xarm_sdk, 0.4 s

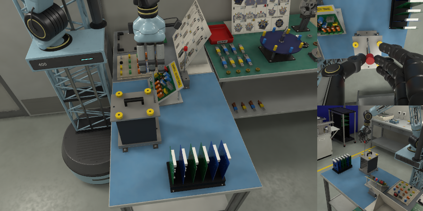R 447 430 417, 6 0 -100, 99 -10 6, 15, tips 0 -21 176, 30 27 178, 0 18 177, -30 27 178. Base. Camera 1102 378 928, -66 7 -75, 14 99 -4
arm.set_servo_cartesian([447.3, 429.5, 416.8, 176.4, -0.2, 84.1])
arm.set_gripper_position(84)
arm.move_thumb(0.0, -20.7, 176.3)
arm.move_index(30.3, 27.5, 177.9)
arm.move_middle(0.0, 17.6, 176.8)
arm.move_ring(-30.3, 27.3, 177.8)
base.move(0.0, 0.0, 0.0)

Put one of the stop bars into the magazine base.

arm.set_servo_cartesian([447.0, 430.2, 347.9, 176.4, -0.3, 84.1])
arm.set_gripper_position(3)
arm.move_thumb(0.0, -12.0, 173.4)
arm.move_index(30.3, 27.5, 177.8)
arm.move_middle(0.0, 6.7, 172.7)
arm.move_ring(-30.3, 27.6, 177.9)
